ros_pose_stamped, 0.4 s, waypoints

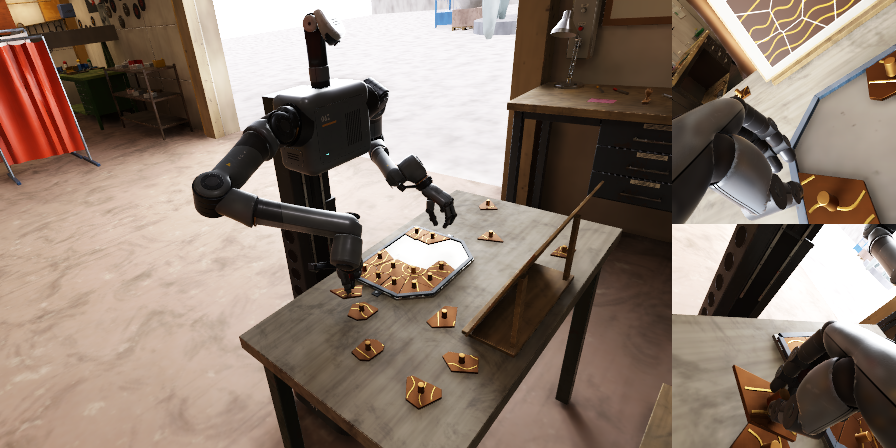R 349 -250 77, -5 5 -100, -66 74 7, 4, tips 16 35 123, 24 57 125, 6 53 124, -13 41 57. L 351 213 75, 7 1 -100, -98 -17 -7, 20, tips 17 -29 123, 25 -65 125, 6 -65 125, -13 -40 66. Base. Camera 1073 -907 802, -66 58 -47, 70 71 -10
right_pose: {position: {x: 0.3489, y: -0.2496, z: 0.0771}, orientation: {x: 0.356, y: -0.934, z: -0.034, w: 0.012}}
right_gripper: {position: 0.0038}
right_thumb: {thumb_x: 0.0162, thumb_y: 0.0349, thumb_z: 0.1230}
right_index: {index_x: 0.0244, index_y: 0.0572, index_z: 0.1247}
right_middle: {middle_x: 0.0056, middle_y: 0.0532, middle_z: 0.1237}
right_ring: {ring_x: -0.0134, ring_y: 0.0413, ring_z: 0.0573}
left_pose: {position: {x: 0.3510, y: 0.2133, z: 0.0746}, orientation: {x: -0.764, y: 0.644, z: -0.025, w: 0.026}}
left_gripper: {position: 0.0199}
left_thumb: {thumb_x: 0.0169, thumb_y: -0.0286, thumb_z: 0.1235}
left_index: {index_x: 0.0252, index_y: -0.0652, index_z: 0.1246}
left_middle: {middle_x: 0.0056, middle_y: -0.0649, middle_z: 0.1247}
left_ring: {ring_x: -0.0131, ring_y: -0.0401, ring_z: 0.0664}
base: {forward: 0.0000, left: 0.0000, turn_left: 0.000}

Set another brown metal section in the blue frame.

right_pose: {position: {x: 0.3196, y: -0.1226, z: 0.0771}, orientation: {x: 0.468, y: -0.883, z: -0.034, w: 0.017}}
right_gripper: {position: 0.0000}
right_thumb: {thumb_x: 0.0184, thumb_y: 0.0507, thumb_z: 0.1176}
right_index: {index_x: 0.0234, index_y: 0.0461, index_z: 0.1206}
right_middle: {middle_x: 0.0056, middle_y: 0.0469, middle_z: 0.1207}
right_ring: {ring_x: -0.0132, ring_y: 0.0413, ring_z: 0.0572}
left_pose: {position: {x: 0.3861, y: 0.2489, z: 0.0746}, orientation: {x: -0.719, y: 0.694, z: -0.029, w: 0.024}}
left_gripper: {position: 0.0200}
left_thumb: {thumb_x: 0.0161, thumb_y: -0.0284, thumb_z: 0.1235}
left_index: {index_x: 0.0255, index_y: -0.0656, index_z: 0.1244}
left_middle: {middle_x: 0.0056, middle_y: -0.0646, middle_z: 0.1243}
left_ring: {ring_x: -0.0131, ring_y: -0.0401, ring_z: 0.0666}
base: {forward: -0.0001, left: 0.0000, turn_left: 0.000}
